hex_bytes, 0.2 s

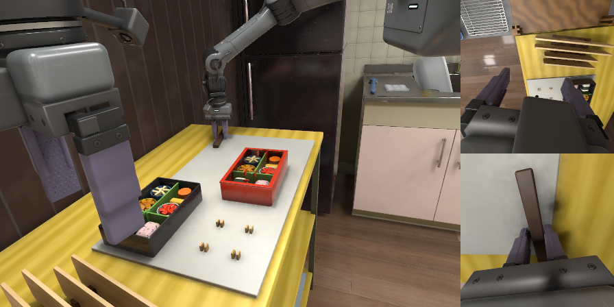R -69 405 1064, 0 100 0, -98 0 19, 28. L -131 129 209, 0 100 0, -78 0 62, 94. Base. Camera 1279, -3 41 91, 100 8 0

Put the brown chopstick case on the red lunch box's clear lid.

800800800800800800BC1800800800800800800000800800800
